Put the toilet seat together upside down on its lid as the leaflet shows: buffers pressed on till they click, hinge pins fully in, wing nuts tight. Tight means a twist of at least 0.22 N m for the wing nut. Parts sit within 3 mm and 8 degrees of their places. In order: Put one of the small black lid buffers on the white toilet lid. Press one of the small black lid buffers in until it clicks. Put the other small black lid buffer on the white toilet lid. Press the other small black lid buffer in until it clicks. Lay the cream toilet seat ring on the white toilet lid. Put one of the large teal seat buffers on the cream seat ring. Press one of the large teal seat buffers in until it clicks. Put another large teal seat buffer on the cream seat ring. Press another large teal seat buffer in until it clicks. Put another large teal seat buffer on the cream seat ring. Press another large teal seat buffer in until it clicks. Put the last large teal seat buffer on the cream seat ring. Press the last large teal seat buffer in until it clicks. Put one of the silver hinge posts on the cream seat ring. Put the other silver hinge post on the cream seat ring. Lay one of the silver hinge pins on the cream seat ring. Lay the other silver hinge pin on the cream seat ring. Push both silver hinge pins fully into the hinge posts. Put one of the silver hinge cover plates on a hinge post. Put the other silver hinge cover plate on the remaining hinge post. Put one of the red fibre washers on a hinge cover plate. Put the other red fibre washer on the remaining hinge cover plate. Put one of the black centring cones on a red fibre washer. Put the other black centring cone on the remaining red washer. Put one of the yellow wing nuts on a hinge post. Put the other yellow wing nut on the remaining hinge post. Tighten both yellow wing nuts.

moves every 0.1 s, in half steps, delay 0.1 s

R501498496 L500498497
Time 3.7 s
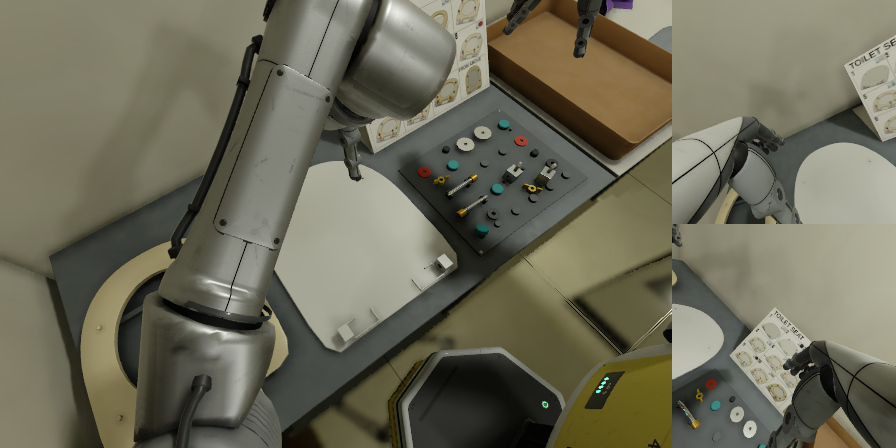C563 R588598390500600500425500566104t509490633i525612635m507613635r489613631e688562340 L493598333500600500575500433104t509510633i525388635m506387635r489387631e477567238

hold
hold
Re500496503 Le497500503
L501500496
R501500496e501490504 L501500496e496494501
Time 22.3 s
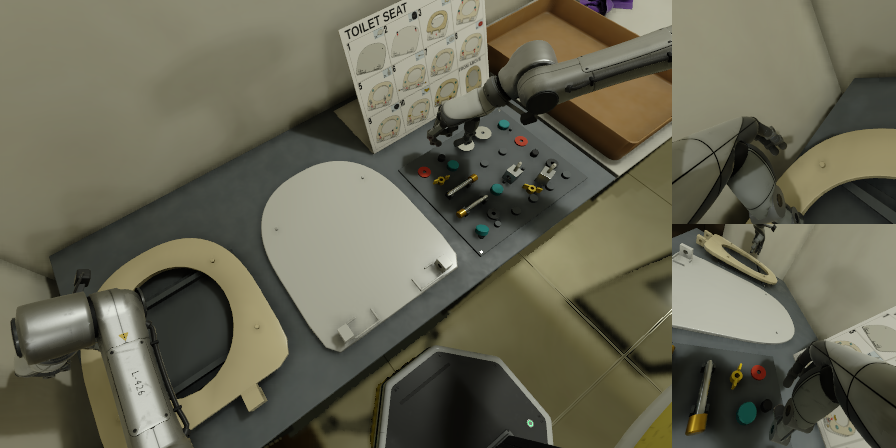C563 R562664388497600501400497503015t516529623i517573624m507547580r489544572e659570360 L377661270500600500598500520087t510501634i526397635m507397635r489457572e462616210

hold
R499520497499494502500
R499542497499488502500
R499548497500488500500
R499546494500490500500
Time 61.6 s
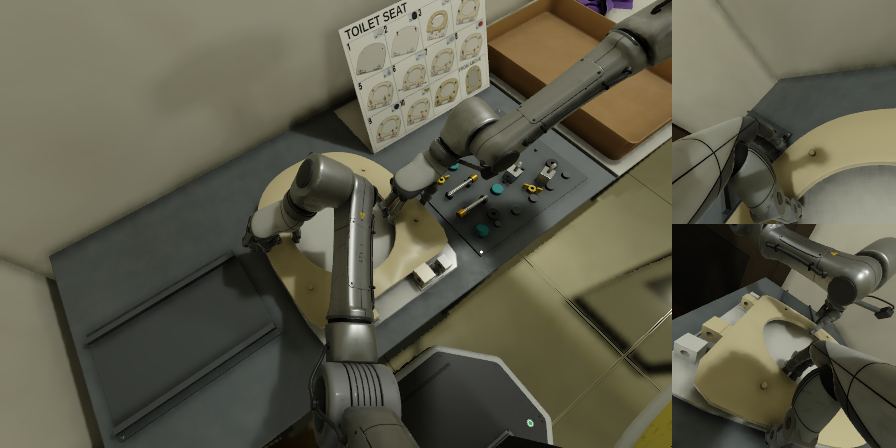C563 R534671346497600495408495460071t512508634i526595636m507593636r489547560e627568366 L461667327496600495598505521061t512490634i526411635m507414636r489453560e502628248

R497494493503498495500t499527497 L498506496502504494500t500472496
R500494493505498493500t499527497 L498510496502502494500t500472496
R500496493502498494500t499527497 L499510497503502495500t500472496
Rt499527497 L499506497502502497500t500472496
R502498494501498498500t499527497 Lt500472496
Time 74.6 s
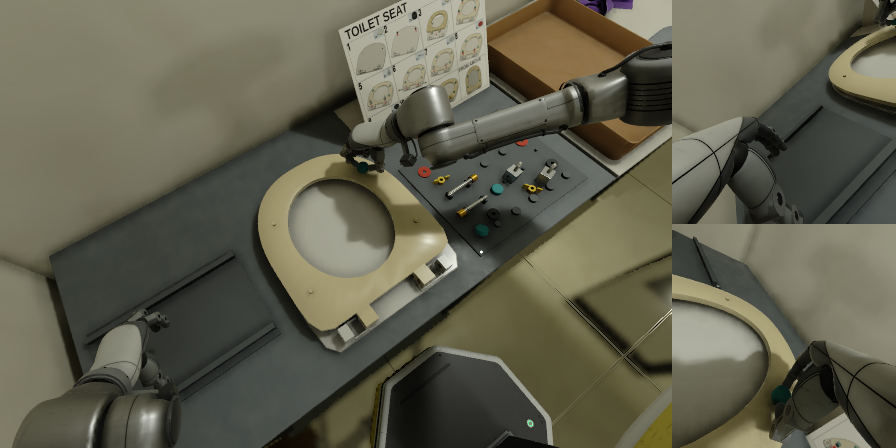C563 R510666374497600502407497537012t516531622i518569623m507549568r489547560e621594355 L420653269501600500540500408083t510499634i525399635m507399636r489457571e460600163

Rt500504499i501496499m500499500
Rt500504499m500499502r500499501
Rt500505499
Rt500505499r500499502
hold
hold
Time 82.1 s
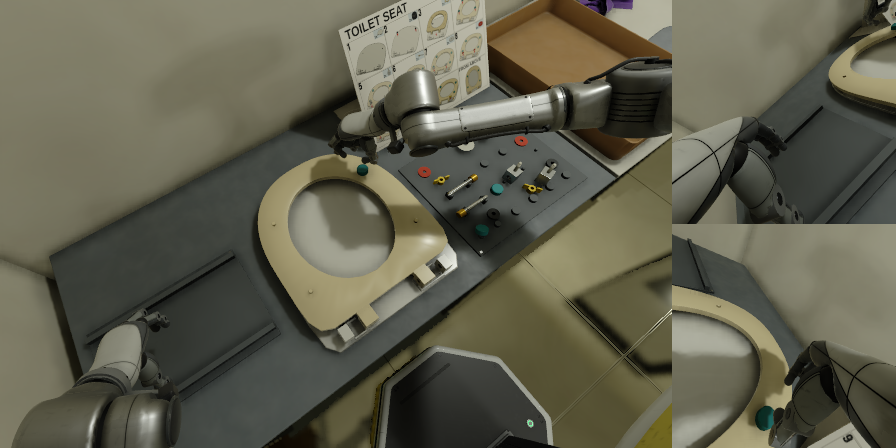C563 R505661376500600500407500537021t515525622i517577624m507547580r489544571e615604348 L420653269501600500540500408083t510499634i525399635m507399636r489457571e460600163

Re480558448
Re479546456
hold
R503498499
hold
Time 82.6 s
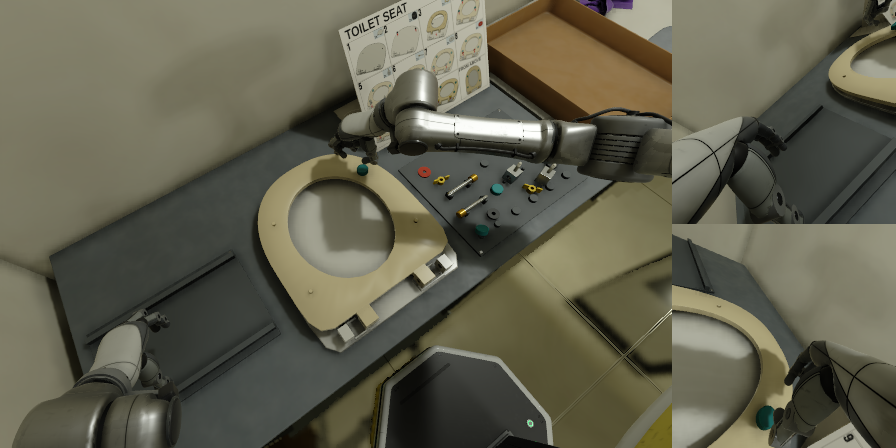C563 R505662376500600500407500537021t515525622i517577624m507547580r489544571e612613340 L420653269501600500540500408083t510499634i525399635m507399636r489457571e460600163

hold
R503496499
R507480500
R517464504500498500500
R555470518
R591484533499496502500t500499500i500501500
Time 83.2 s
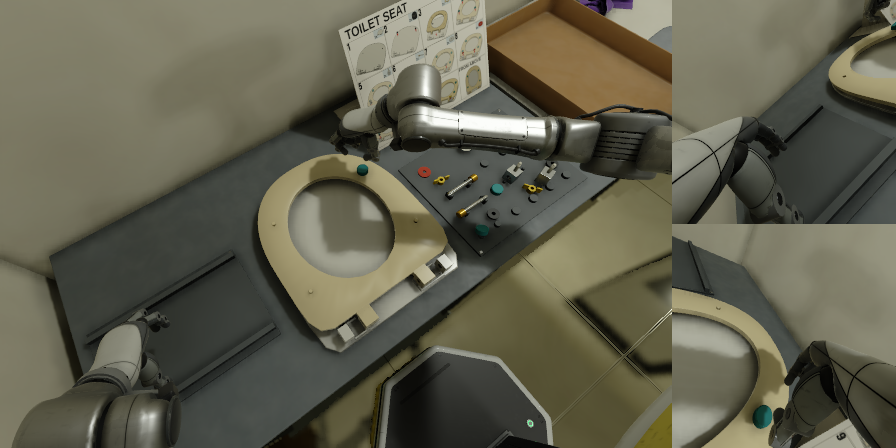C563 R508657377500600501407499536021t515525622i517577624m507547580r489544571e618611342 L420653269501600500540500408083t510499634i525399635m507399636r489457571e460600163

R611492540499494502500
R614492542499494502500
R615494540500494500500
R615494540500494500500
R615494540497494501500
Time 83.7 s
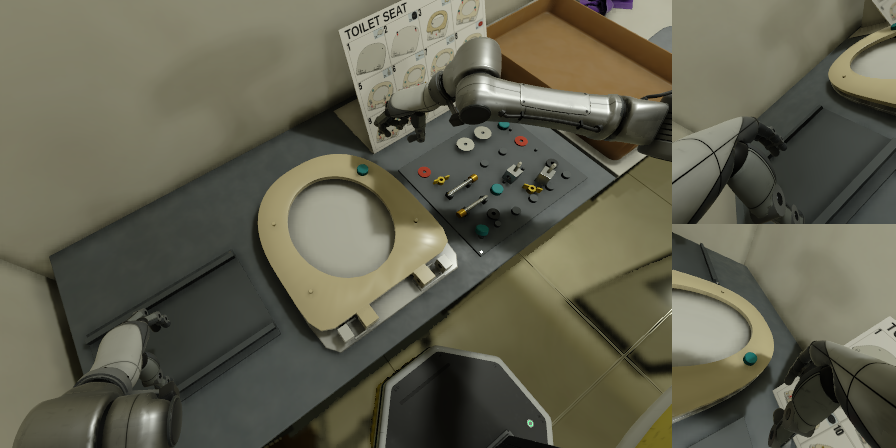C563 R538655388499600501405498531022t515524622i517578624m507547580r489544571e645606345 L420653269501600500540500408083t510499634i525399635m507399636r489457571e460600163

R614496542497494501500
R614504542500494500500
R614510542500494500500
R614514542500494500500
R613516541
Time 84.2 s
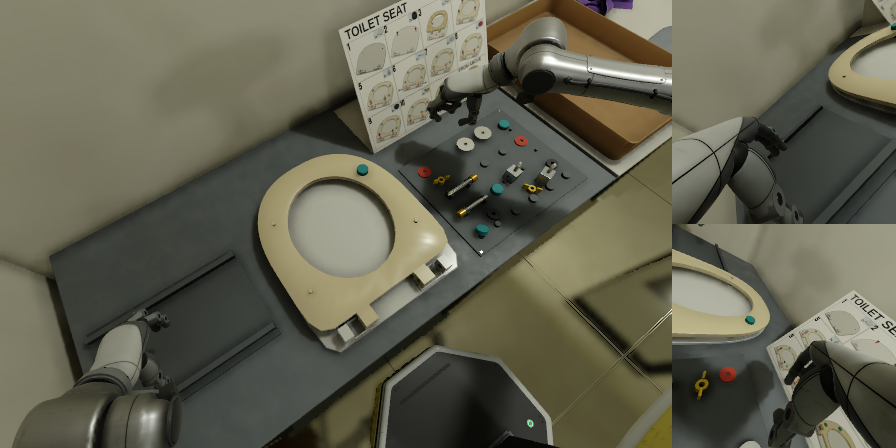C563 R568656400498600501403498526022t515524622i517578624m507547580r489544571e667595344 L420653269501600500540500408083t510499634i525399635m507399636r489457571e460600163

R613516541499496502500
R612516538497494501500
R609514538500494500500
R599516536500494500500
R572518525
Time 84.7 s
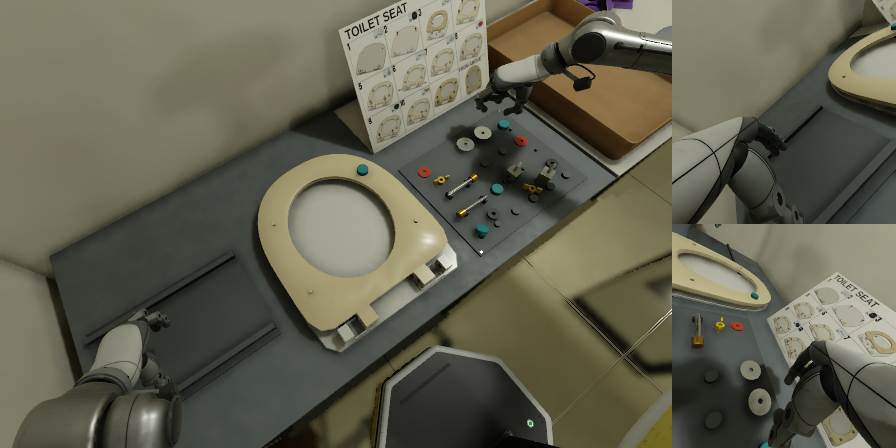C563 R599661411497600501402497521022t515524622i517578624m507547580r489544571e678588341 L420652269501600500540500408083t510499634i525399635m507399636r489457571e460600163

R541518514
R518512505
hold
hold
hold
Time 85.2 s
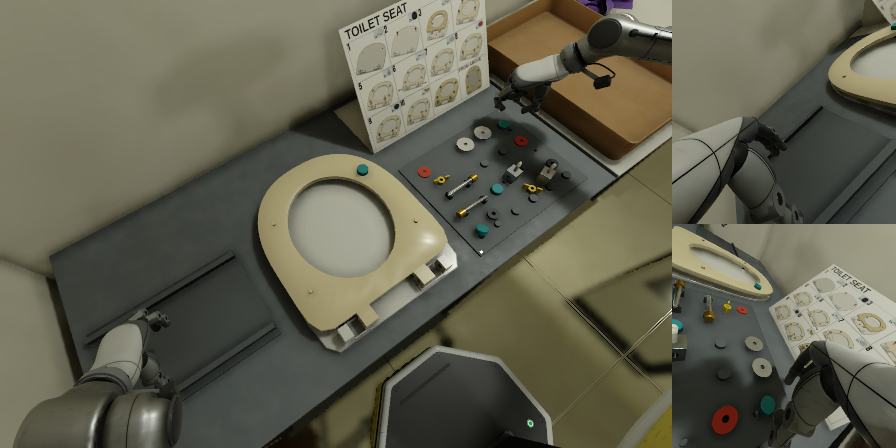C563 R607664414497600500402497520022t515524622i517578624m507547580r489544571e678588341 L420653269501600500540500408083t510499634i525399635m507399636r489457571e460600163

hold
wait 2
R499498497
R498498496
hold
hold
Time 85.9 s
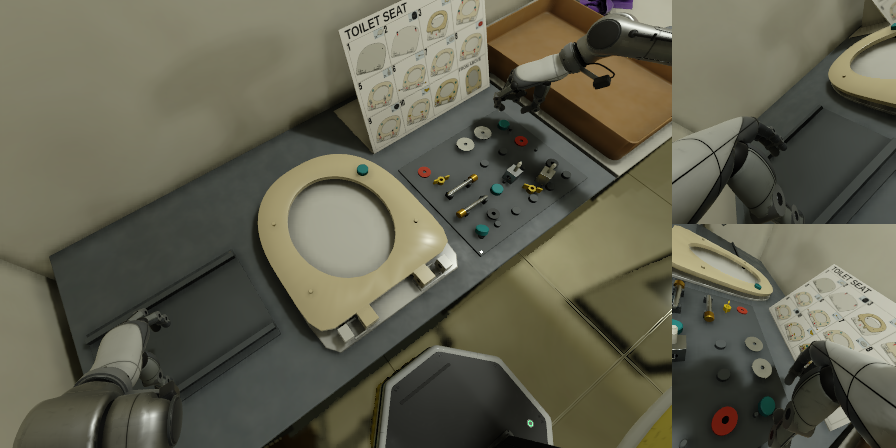C563 R607664414497600500402497520022t515524622i517578624m507547580r489544571e678588341 L420653269501600500540500408083t510499634i525399635m507399636r489457571e460600163

hold
R499520497500492500500
R499542497500486500500
R499550497500488500500
R499546497501492498500
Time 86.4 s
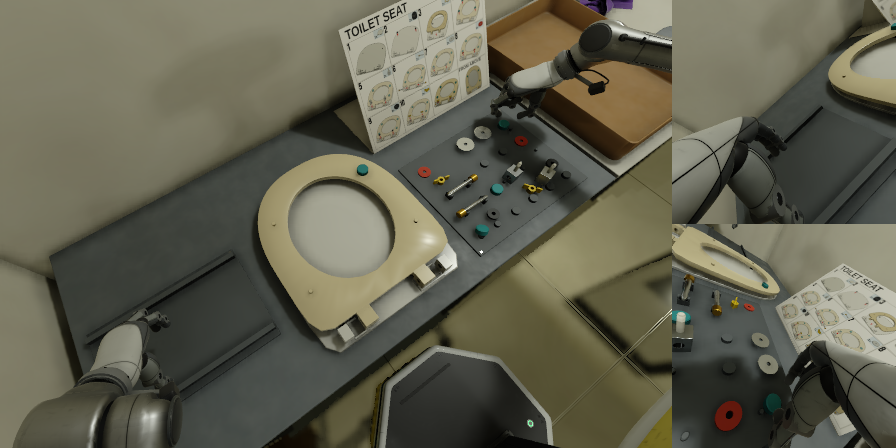C563 R606672413497600500401497513022t515524622i517578624m507547580r489544571e674593342 L420653269501600500540500408083t510499634i525399635m507399636r489457571e460600163

R499534497
R499522497
R501510498
hold
hold
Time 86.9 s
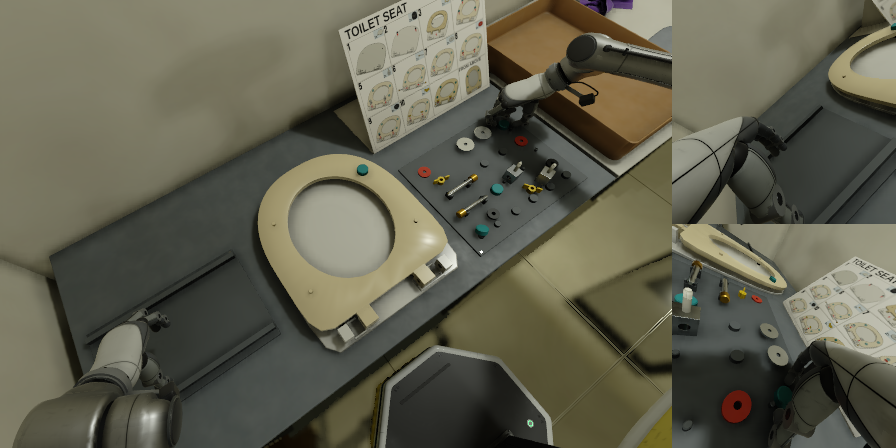C563 R606677413498600500401497511022t515524622i517578623m507547580r489544571e670596342 L420653269501600500540500408083t510499634i525399635m507399636r489457571e460600163

Rt500501500i500498500
Rt501505500i501495500
hold
Ri501495500
Rt500504501i500496501
Rt501504501i500496501
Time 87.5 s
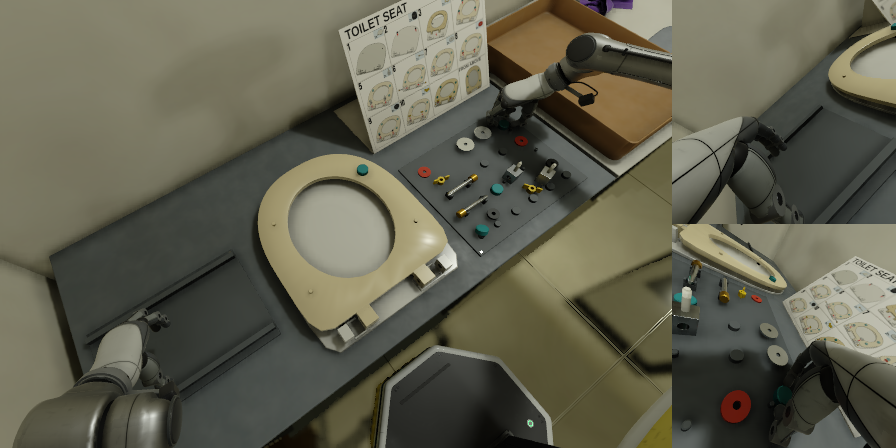C563 R606677413497600500401497511014t516529622i518572623m507547580r489544571e670596342 L420653269501600500540500408083t510499634i525399635m507399636r489457571e460600163

Rt501504500i500496500
Rt500502499i500497499
Rt500505498i501493497m500500497r500500497
Rt501509497i502490496
Rt500509498m500500496r500500497
R502500497t500509498m500500497r500500497
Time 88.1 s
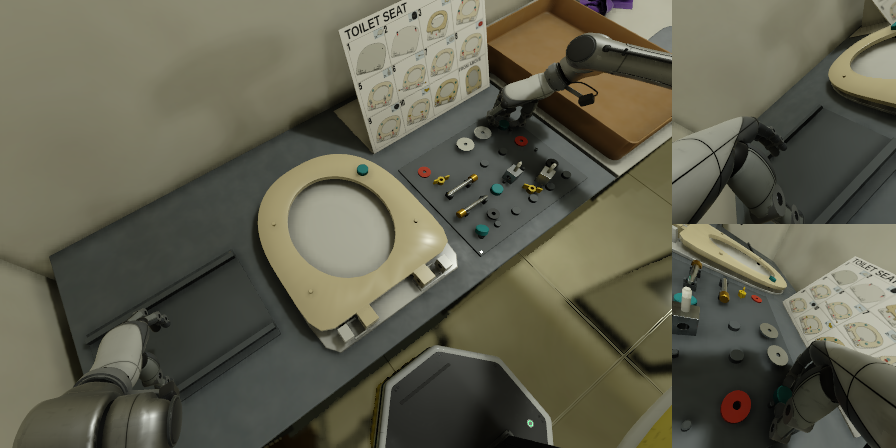C563 R606677413497600500401497511011t516531622i518570623m507547578r489544569e670596342 L420653269501600500540500408083t510499634i525399635m507399636r489457571e460600163

Rt500509498m500500497r500500497
Rt500509498m500500497r500500497
Rt500509498m500500497r500501497
R501496498t500509498m500500497r500501497
R501480498t500509498m500500497r500501497
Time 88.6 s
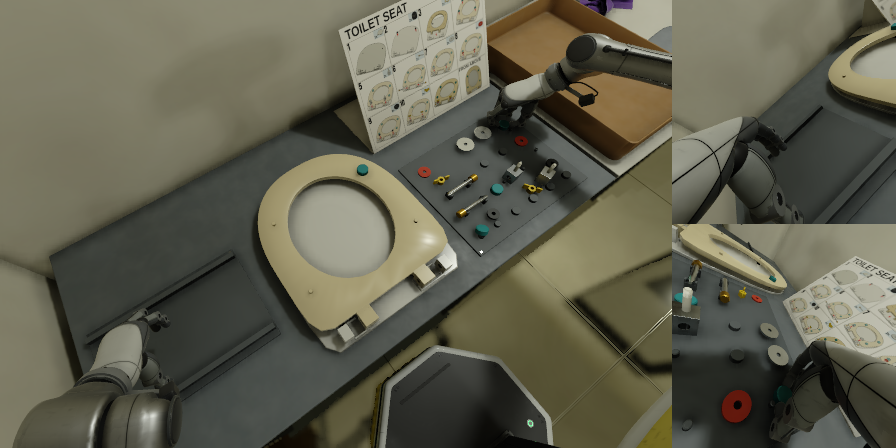C563 R606677413498600500401498511011t517531622i518570623m507547573r489544564e670596342 L420653269501600500540500408083t510499634i525399635m507399636r489457571e460600163

R496460495t500509498m500500497
R468448480t500509497m500501497r500501498
R431448463t500509497
R407460451t500509497m500501499r499502499
R393472444t500509498
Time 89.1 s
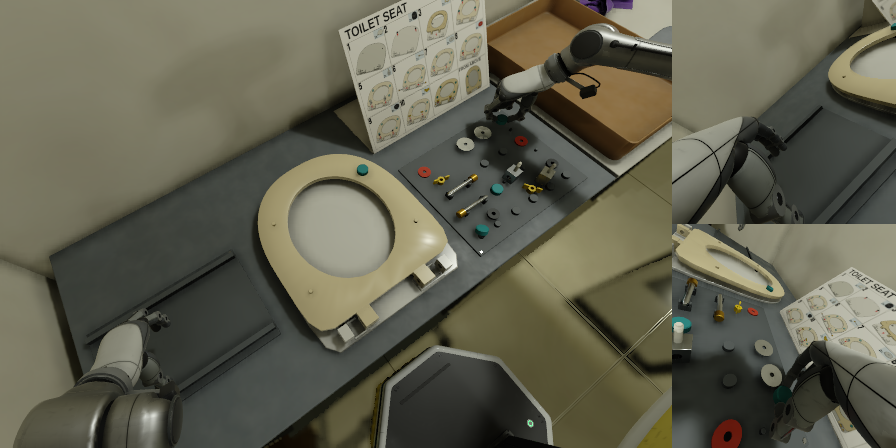C563 R599668409498600501401498511011t517531622i518570623m507548568r489546560e674592342 L420652269500600500540500408083t510499634i525399635m507399636r489457571e460600163

R388480440t500509498
R390484442t500509498
R390484442t500509497
R390482442t500509497
R389484439t500509497
